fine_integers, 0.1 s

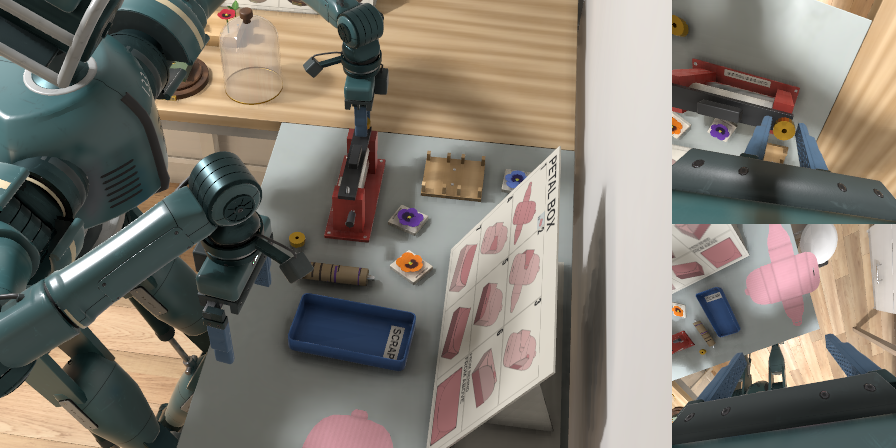R 407 -273 367, 0 0 -100, 0 -100 0, 110. L 354 375 115, 1 0 -100, -18 98 0, 34. Base. Camera 765 -936 1305, -23 65 -73, 95 31 -3
40748,-27348,36714,-31415,2,0,11000,35395,37481,11499,-2765,31179,39,3424,0,0,0

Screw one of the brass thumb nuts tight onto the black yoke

40723,-27350,36712,-31415,1,-1,11000,35391,37481,11499,-10984,29270,-25,4123,-13,4,0
